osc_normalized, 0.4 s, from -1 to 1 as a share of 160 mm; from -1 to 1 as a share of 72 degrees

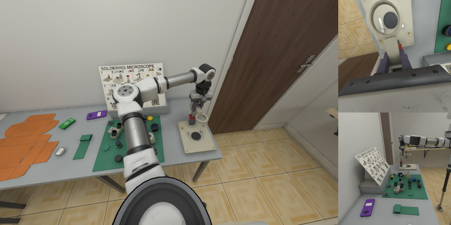R 717 -244 204, -1 0 -100, 0 100 0, 28. Base. Camera 250 -11 671, 69 -9 -72, -13 -99 0

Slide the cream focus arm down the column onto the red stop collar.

[-0.005, 0.000, -0.058, 0.000, 0.001, 0.006, 1.00, 0.000, 0.000, 0.000]
